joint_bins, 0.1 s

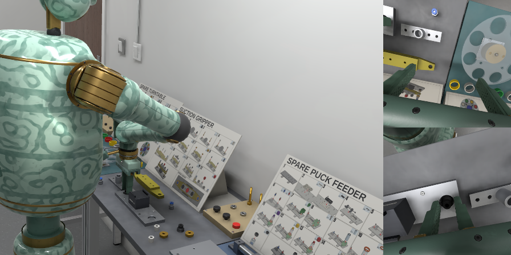R joints 67 -2 -107 81 89 -85 126, 344 65 30, 0 0 -100, 18 98 0, 26. L joints 96 46 -118 105 105 -75 70, 436 242 146, 0 0 -100, 18 98 0, 110. Torso joints 407. Base. Camera -520 -1181 741, 65 70 -30, 75 -66 7

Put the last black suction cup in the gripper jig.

130 128 128 130 130 127 130 61 128 128 128 128 128 128 128 255 128 128 128 128
